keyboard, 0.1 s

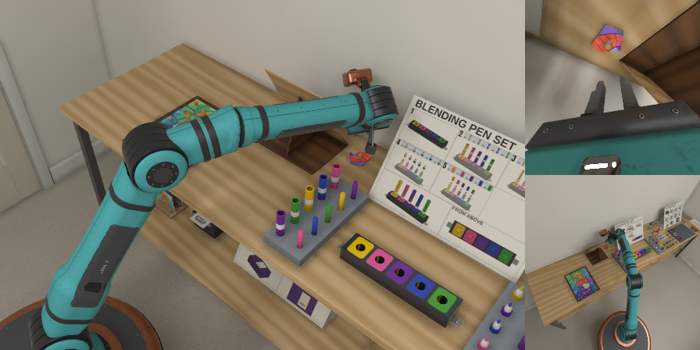R 274 986 1197, 0 82 57, -98 11 -16, 27. Base. Camera 1092, 0 69 72, 100 1 0

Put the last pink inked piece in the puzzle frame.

> f9 s1
